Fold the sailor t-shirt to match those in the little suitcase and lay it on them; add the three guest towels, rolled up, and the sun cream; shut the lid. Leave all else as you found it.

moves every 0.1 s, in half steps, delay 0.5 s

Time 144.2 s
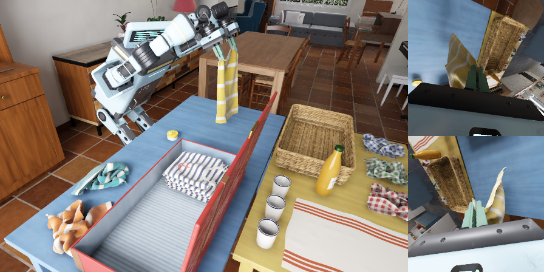C533 R531586548550585483424552539004e443580532 L553587592544585471577448464003e513583671

R484528509 L484530509
R475538513 L475536513
R466544518 L466542518
R457548519e472516458 L458548521
R452552523 L453552524
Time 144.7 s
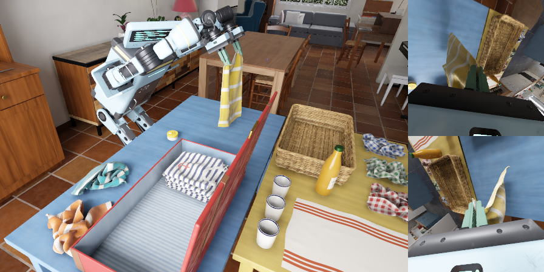C533 R536591546550585483425553539004e446583534 L557591590545585471577447464003e513584668

R446558524 L448558528
R443562527 L444562528e513522542
R441564528 L442564530
R440566529 L439564532
R437566529e477516475 L439566532
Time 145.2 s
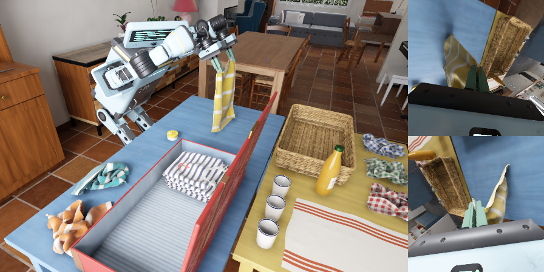C533 R526603551551584482425554539004e439589522 L547604595545584470577447464003e519591680

R438566528 L441568531
R444562526 L447562526
R454558521 L455556523
R463548517 L463548520
R472538513 L473538514
